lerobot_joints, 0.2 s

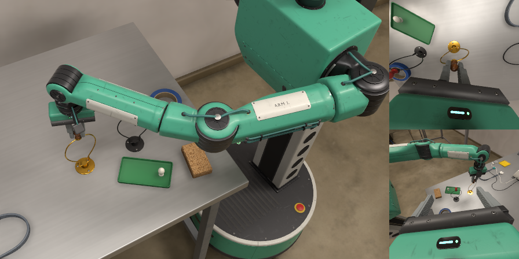R joints 25 61 34 132 -63 92 -10, 380 -334 454, 48 73 -49, 86 -49 12, 110. L joints 87 -16 -81 39 -100 94 -60, 680 -176 184, 0 0 -100, 90 -43 0, 18. Torso joints 679. Camera 924 550 1272, -39 -42 -82, -79 60 7
{"right_j1.pos": 24.7, "right_j2.pos": 60.5, "right_j3.pos": 33.9, "right_j4.pos": 131.6, "right_j5.pos": -63.5, "right_j6.pos": 91.6, "right_j7.pos": -9.7, "right_grip.pos": 100, "left_j1.pos": 86.8, "left_j2.pos": -16.4, "left_j3.pos": -80.5, "left_j4.pos": 39.4, "left_j5.pos": -100.2, "left_j6.pos": 93.9, "left_j7.pos": -60.4, "left_grip.pos": 17, "t1.pos": 678.9}

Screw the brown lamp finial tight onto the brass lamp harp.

{"right_j1.pos": 24.7, "right_j2.pos": 60.5, "right_j3.pos": 33.9, "right_j4.pos": 131.6, "right_j5.pos": -63.5, "right_j6.pos": 91.6, "right_j7.pos": -9.7, "right_grip.pos": 100, "left_j1.pos": 87.2, "left_j2.pos": -16.3, "left_j3.pos": -81.6, "left_j4.pos": 39.3, "left_j5.pos": -98.9, "left_j6.pos": 93.5, "left_j7.pos": -88.4, "left_grip.pos": 13, "t1.pos": 678.9}
